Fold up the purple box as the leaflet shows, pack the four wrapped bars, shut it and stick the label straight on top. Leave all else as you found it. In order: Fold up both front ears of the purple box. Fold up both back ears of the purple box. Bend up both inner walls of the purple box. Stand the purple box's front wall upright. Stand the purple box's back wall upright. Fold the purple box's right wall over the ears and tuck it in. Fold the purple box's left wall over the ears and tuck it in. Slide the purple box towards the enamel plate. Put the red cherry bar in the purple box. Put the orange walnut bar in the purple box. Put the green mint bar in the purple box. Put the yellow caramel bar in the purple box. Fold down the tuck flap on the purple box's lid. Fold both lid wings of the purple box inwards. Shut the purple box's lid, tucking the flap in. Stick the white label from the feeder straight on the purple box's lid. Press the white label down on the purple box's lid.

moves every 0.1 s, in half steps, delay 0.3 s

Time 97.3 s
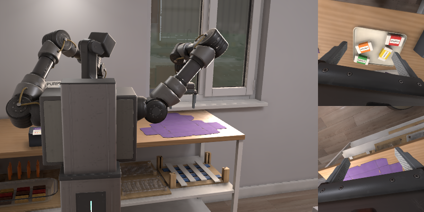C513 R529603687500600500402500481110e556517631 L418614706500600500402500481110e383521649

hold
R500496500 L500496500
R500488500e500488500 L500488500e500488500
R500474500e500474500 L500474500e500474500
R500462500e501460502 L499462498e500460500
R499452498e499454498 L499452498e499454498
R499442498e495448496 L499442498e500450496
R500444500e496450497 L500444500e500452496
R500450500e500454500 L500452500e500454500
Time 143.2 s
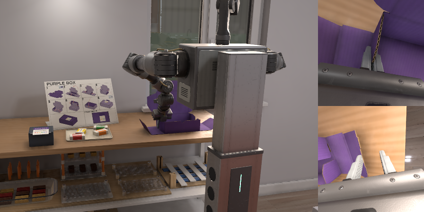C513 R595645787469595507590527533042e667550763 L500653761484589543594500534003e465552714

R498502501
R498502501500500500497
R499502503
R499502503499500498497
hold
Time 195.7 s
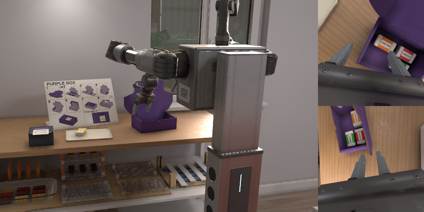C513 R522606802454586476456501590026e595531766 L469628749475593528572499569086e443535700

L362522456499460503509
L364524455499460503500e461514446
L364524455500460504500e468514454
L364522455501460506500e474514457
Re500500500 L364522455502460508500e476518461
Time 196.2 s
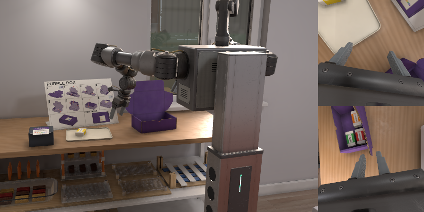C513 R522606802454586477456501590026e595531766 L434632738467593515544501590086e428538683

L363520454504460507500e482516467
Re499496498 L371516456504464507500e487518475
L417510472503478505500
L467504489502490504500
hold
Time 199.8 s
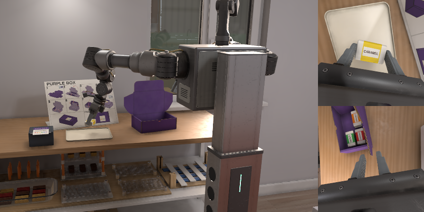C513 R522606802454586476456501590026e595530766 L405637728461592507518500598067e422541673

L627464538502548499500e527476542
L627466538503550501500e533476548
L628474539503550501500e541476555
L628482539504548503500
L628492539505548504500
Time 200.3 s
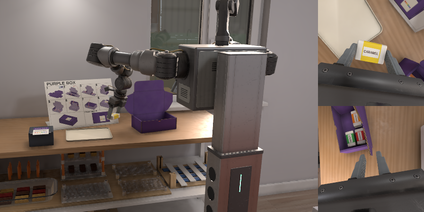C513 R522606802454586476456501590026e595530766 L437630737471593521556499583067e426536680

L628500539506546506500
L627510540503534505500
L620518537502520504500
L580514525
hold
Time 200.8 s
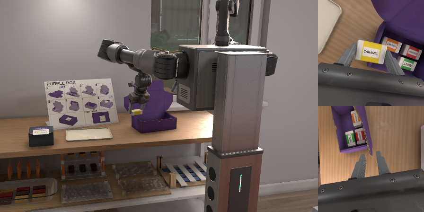C513 R522606802454586476456501590026e595531766 L468626748479591535585499553067e438534695

hold
hold
hold
hold
hold
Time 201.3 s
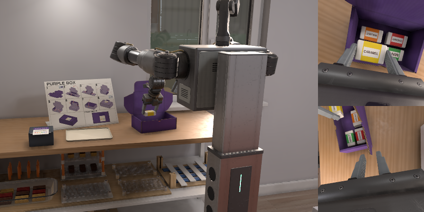C513 R522606802454586476456501590026e595531766 L485629753481591537589500545067e449537705

L503498501
hold
hold
hold
hold
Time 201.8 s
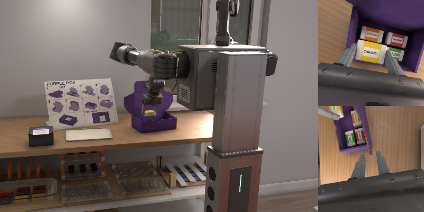C513 R522606802454586476456501590026e595531766 L485629753481591537589500545067e449537705

L500542500e503528505
L500584500e506560506
L499600498e506568506
L497584499
L498562501
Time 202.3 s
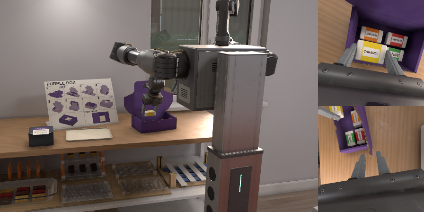C513 R522606802454586476456501590026e595530766 L485631753481591538589500545067e449538706

L502546499
L502526499
L500512500500500500519
L499502498
L501498497
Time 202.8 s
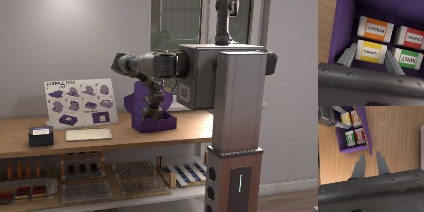C513 R522606802454586476456501590026e595530766 L485650753481591537589500545067e451552706

L500494500
L502484499
L502448495
L504410491
L504384491
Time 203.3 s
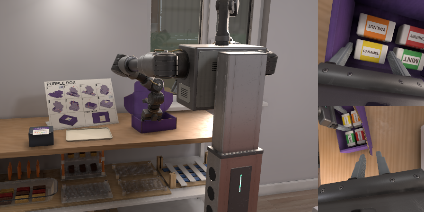C513 R522606802454586476456501590026e595530766 L485651753481591537589500545086e451553706

L509382491502500499500e495408496
L524380503501502490500
L542380514500502479460
L551382522499502473460
L551384527501502472460
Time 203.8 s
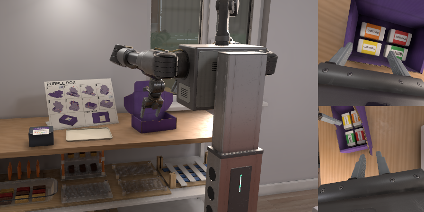C513 R522606802454586476456501590026e595530766 L486631752481591538589499545086e449538706

L549388544501504472460
L545394562501504472460e503452489
L538406582501504472462
L530418597502502474500
L522430608501502472500
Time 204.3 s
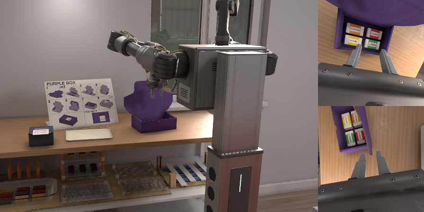C513 R522606802454586476456501590026e595530766 L497602757501592539588481543038e447521701

L516440614503502471500
L508462619503504471500
L499482615503502476500
L496496580503502485500
hold
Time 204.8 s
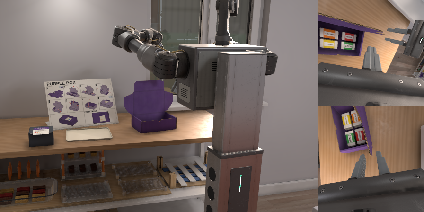C513 R522606802454586477456501590026e595530766 L504582782523589539582460541000e453516704

L499502503502500499500
hold
hold
hold
L501502502
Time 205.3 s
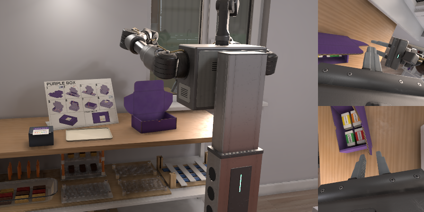C513 R522606802454586476456501590026e595530766 L504579798535585540578450538000e460519710

L500502500
L500502500
hold
hold
hold
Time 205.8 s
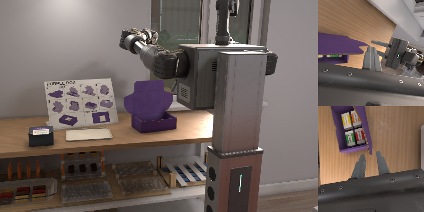C513 R522606802454586476456501590026e595530766 L503580798534585540578450538000e460520710

R493518495 L499514503
R485534490 L500528504
R481546485 L501538502
R483542489500500500474 L501536497
R489530492500502500500 L500524496
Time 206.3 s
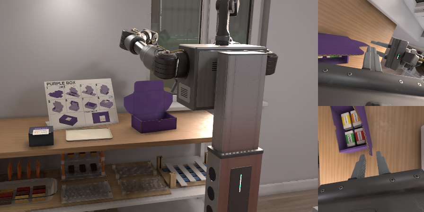C513 R521608801454586476456501590026e595531766 L503581798534585540578450538000e460520710

L502508495
R501498497500502500500 L506502481
L511504462
L516512450500498500500
L519520447503498501500e463508477
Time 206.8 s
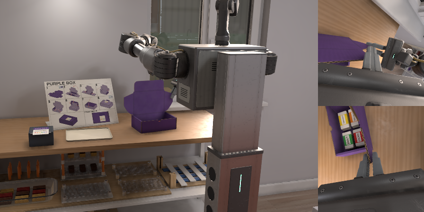C513 R518615799454586477456501590003e592537765 L504587797534585540578450538000e459525710

L521534450506496503500
L519546456507494505500
L516558466510492506500
L511566478513492507500
L510570485514490508500
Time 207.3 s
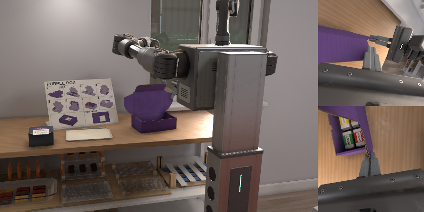C513 R518615799454586477456500590002e593536766 L508591786532584545577450538000e451526706

L511570492513490507500
L506564503510492506500
L496556514507496505500
L492538518504498503500
L494516510
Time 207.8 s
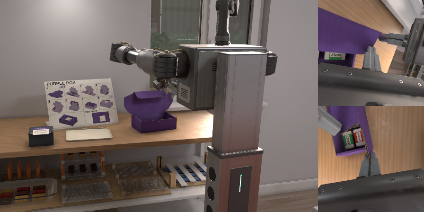C513 R518615799454586477456500590002e593536766 L511606783523579557577450539000e448536704

L497470495
R502500499502500499500 L495428478500504504526e490440490
R505500493513500495500 L462402464503530521500
R510502485527502490500 L422406453502560542500
R513504482537502484500 L385438451503580551500
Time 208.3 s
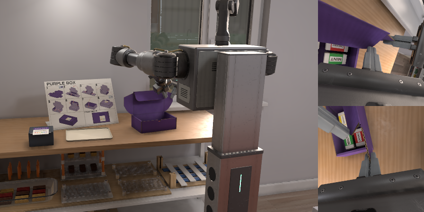C513 R518615799454586477457501590002e593536765 L510608784521578559578450539000e449541705

R511504483536502483500 L368472453503584551500
R505502488525500487500 L357496455502586549500
L356506457502588546500e453470434
R500504500 L361518457503590544500e461476441
L366532454504592541500e470486453
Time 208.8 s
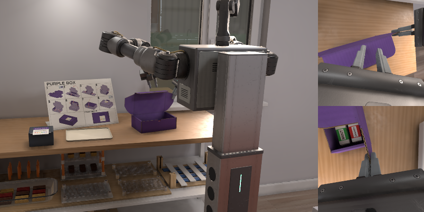C513 R520615796459591497458484589002e600530767 L487593772522584549598482488026e437523692

L378558450505594538500e477502467
L397576453504588532500
L435560469503558521500
hold
L499502498501506502500
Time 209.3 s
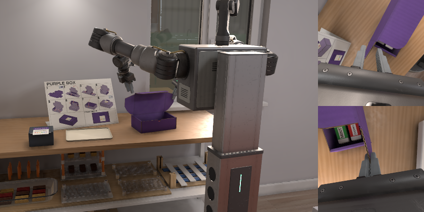C513 R521616796460592499457483589002e600528767 L455601761523591534561513422026e428519678

hold
L502498499500500500500
hold
hold
R501500502
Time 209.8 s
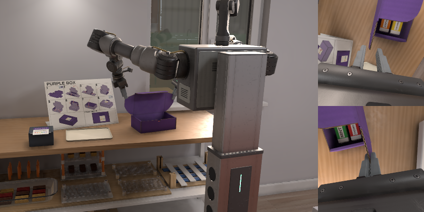C513 R520616796461592499457483589002e599528767 L449607758523592530545517412026e427521677

L500500500
R501500502 L500500500
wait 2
L504518507
L507538512501500502500
L510550515
L509546516501500502474
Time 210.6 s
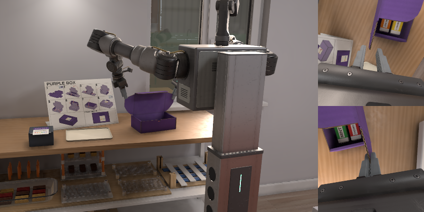C513 R520616796461592498457483589002e599528767 L449607758523592530545517412026e427521678

R498500501504502498500 L506530511501498502500
R498500501505506497500 L504512503501496502500
R499500498505510497500 L503500496502492499500
R501500493502518499500 L505500493501484497500
R505504484499536503500 L509502488503464494500
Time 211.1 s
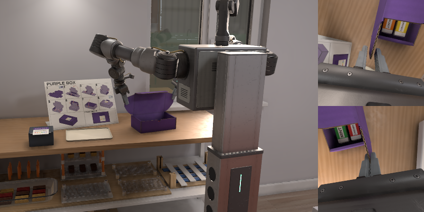C513 R520616796461592499457483589002e599528767 L451617761522593531545518413012e428527682

R505506477497556506500 L515504481504444491500
R504506466494576510500 L525504475507424487500
R499506460493592513500 L531506474508410485500
R491506455492602514500 L539506479508400482500e501514506
R485506456492602514500 L542506486508398482500e523502538
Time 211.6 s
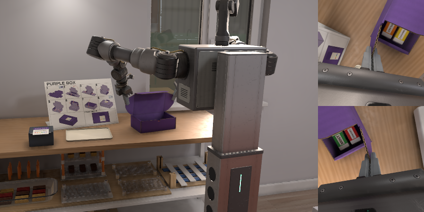C513 R521617793459590510486483597002e604529768 L453617759516591538569518430002e426529678

R477506462491604516500 L545504494508396482500
R473506467491598516500 L544506501508402485500
R472504474492590514500 L541504505508412485500
R476506477495574512500 L534506504509428488500
R486510478505550513500 L526510497516450496500
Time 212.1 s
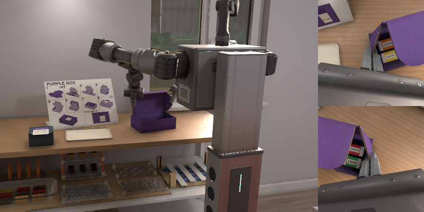C513 R518618783467587537566494574002e599534768 L463618755490587548599507509002e427531681

R497516479517528514500e458508482 L519518489522472504500
R505522479526512515500e470500482 L514524483528490510500
R508526482528504514500e470508487 L510526481530496513500
R509526484530500513500 L507528483530502513500
R508526486528496510500 L505528484527504512500e540528531
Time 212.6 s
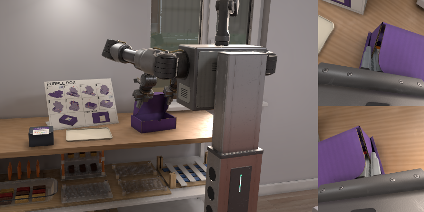C513 R514620777476581554593503536002e582539761 L469620755470581551585498553002e441533698

R509520491523494505500 L502524487520506512500e544514535
R508518493518494504500 L501520490515506510518e549506535
R505510497511496499500 L501512490507506505500e527502520
L501506486497502499500e505494504
R500500500499500498500 L510496460475500488500
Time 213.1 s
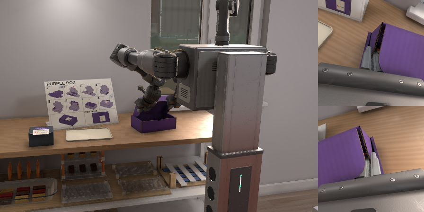C513 R516625774466562571592504540002e576544757 L471626751463562569586496550002e450540706

L516482437456500478500
R500502500 L499472423450502475500
L474464427453496473500
L466458455467472456500
L479452486477442437500
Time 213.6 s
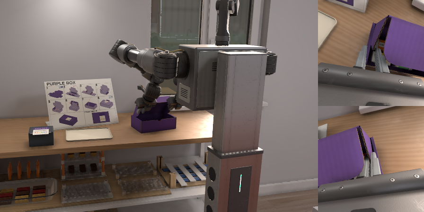C513 R517626774465560572591503542002e576545757 L473625742468575558587498550020e449535705

L489448504480422429500e444466419
L493444508476416431500e464470438
L493442508470412437500
L492442507463410440500
L490442507455412447500
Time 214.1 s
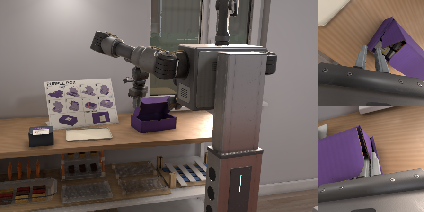C513 R517626774465560572591503541002e576545757 L467614735492595531556478580020e430523683

L492446507455418454500
L497464504469446472500
hold
hold
hold
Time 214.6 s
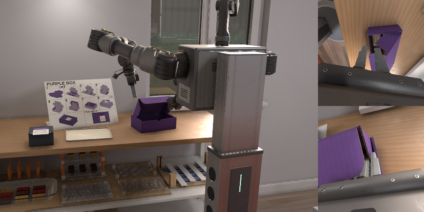C513 R517626774465560572591503541002e576545757 L465600737524597505479500598020e427520677

hold
L500500500
hold
L499498498
L497498499
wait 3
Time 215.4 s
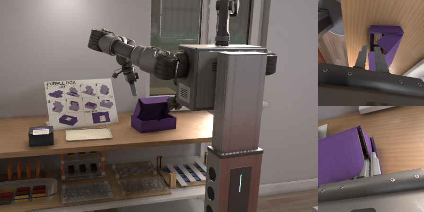C513 R517626774465560572591503541002e576545757 L465599737526597504475503597020e427520677

L530500527493490495540
L560498552485482490540
L581498570481476490540e567502589
L581498570482476492532e571502584
L580504568484478491500e572508579
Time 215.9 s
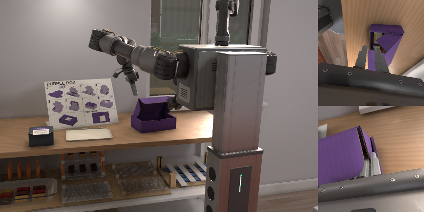C513 R516626773465560572591503541002e576545757 L468599740528596502471506596027e428520679

L577512563486482492500
L567536552491488496500
R499502503500502500518 L558558539496494497491
L535560522503500501500
L514546508508500502500
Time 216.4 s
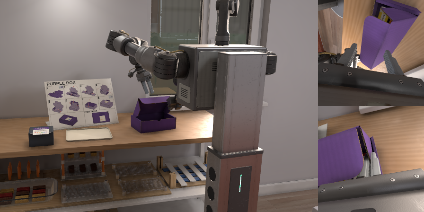C513 R516626773465560572591503541002e576545757 L488600756536593494456523587066e445522699

R502498499 L502530499504500500508
R507494492496500497500 L499520494499500498522
R521488468478500489500e504452503 L500516496
R539480449457500480500e514414508 L503522496501500502508
R563472457450500475500e549406523 L502536495
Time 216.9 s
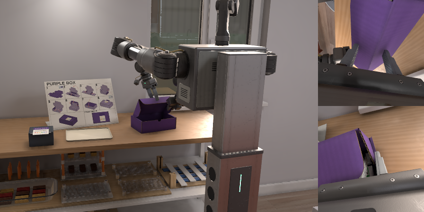C513 R517627774466560572591503541020e575546757 L494611760536593496455522587067e450530705

R580466479452500478500e594432542 L502548495504500503500
R586460508455498497500e652458561 L499550498506500503500
R580456525457496517500e687474560 L498546505513500507491
R553468521471496518500e644488538 L498536505518500508493
R522484511487498509500 L499528503522500511483
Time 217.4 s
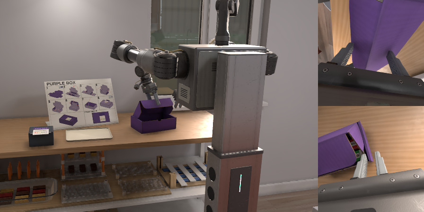C513 R530620766477585548592502540020e584530761 L494618759535594497455519587082e450534706

L496518500519500510500
L493512499515500508500
hold
L500504500
hold
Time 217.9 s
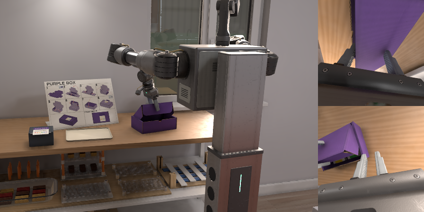C513 R538615769469589533590517540020e610527769 L494625761527596512454502589066e445538702

hold
hold
R500500500
hold
hold
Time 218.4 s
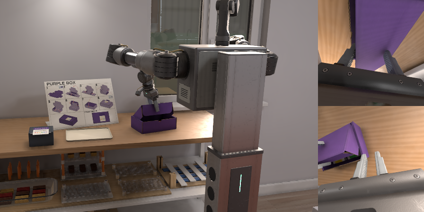C513 R538615769469589533590517540020e610527769 L493625760526596514453500589066e444539701

hold
R520496512 L503518496516500509500
R539490522 L506532490532502517500
R554488528 L507538487538500520500e478520485
R555486529 L505534488533500519500e487522489
R553488530 L503524494523500513500
R551488531 L502516492510500506518
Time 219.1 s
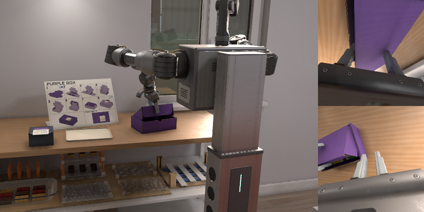C513 R542614771469589533590517540020e614526770 L494628760520595524454488588066e442540700

R552488529 L505512484490496494500
R549488528 L508512473474494485525
R532492517 L508512473467494481500
R511498508 L505514479470496482500
R498500501 L503516485473498483500
